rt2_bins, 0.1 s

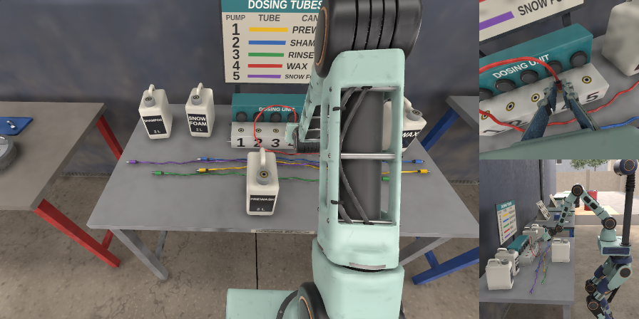R 667 -57 883, 83 -9 -55, -11 -99 0, 13. Base. Camera -3 137 1450, 66 2 -75, 3 -100 0

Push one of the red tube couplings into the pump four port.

0 127 128 124 128 128 128 255 128 128 128
